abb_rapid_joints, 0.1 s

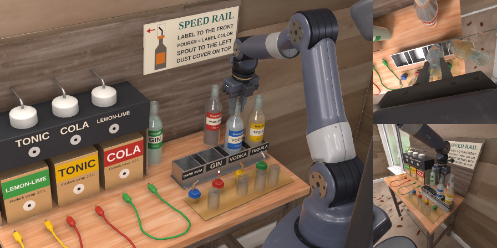R joints 29 37 79 1 59 -12, 507 -239 206, 9 -3 -100, -29 -96 1, 27. Torso joints 520. Base. Camera -289 1112 1125, 50 -68 -53, -79 -61 5
MoveAbsJ [28.6,37.2,78.8,0.9,58.6,-12.4], vmax, fine, tool0;
g_MoveTo 26.8;
Set_torso [519.9];
Set_base [0.0,0.0,0.0];

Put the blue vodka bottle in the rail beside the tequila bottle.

MoveAbsJ [28.4,37.2,78.9,0.9,58.5,-12.2], vmax, fine, tool0;
g_MoveTo 45.8;
Set_base [-0.2,0.0,0.0];
